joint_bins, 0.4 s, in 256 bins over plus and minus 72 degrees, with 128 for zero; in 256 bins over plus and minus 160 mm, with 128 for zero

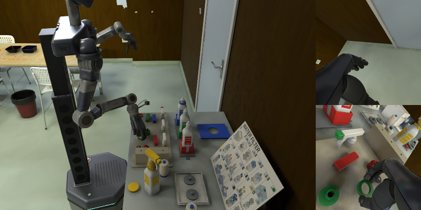R joints -54 -21 32 105 -25 -94 101, 313 -288 40, 0 0 -100, 20 -98 0, 36, tips 15 20 124, 24 71 125, 6 72 125, -10 41 59, -21 41 54. L joints 93 65 -69 106 46 -86 38, 412 500 313, 0 0 -100, -79 -62 0, 96, tips 15 12 123, 21 -106 124, 4 -106 125, -13 -107 122, -28 -104 102. Torso joints 666. Base. Camera 104 -1419 986, 23 82 -53, 96 -27 0

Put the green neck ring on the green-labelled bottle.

128 152 151 135 117 124 85 57 128 128 128 128 128 128 128 128 128 128 128 129 128 127 129 128 128 128 128 128 128 128 255 128 128 128 128 128 128 128 128 128 128 128 128 128 128 128 128 128 128 128
